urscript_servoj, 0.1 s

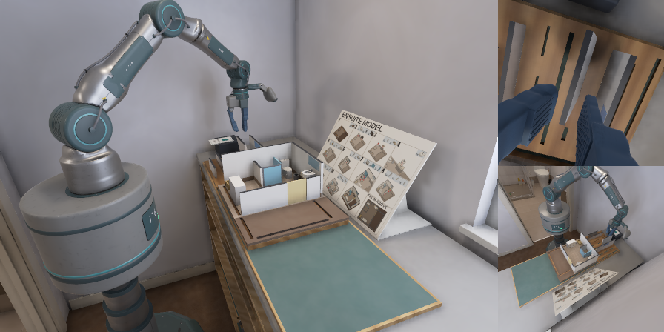R joints -44 46 81 -1 54 122, 495 447 174, 0 -1 -100, 98 22 0, 24. Torso joints 233. Base. Camera 432 -831 562, 5 91 -41, 99 -9 -7
servoj([-0.7683, 0.7946, 1.4105, -0.0088, 0.9399, 2.1237])
rq_move(187)
set_torso([0.233])
set_base([0.000, 0.000, 0.0000])

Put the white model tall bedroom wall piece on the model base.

servoj([-0.7829, 0.8292, 1.4200, -0.0071, 0.8920, 2.1381])
set_base([0.000, 0.000, 0.0001])
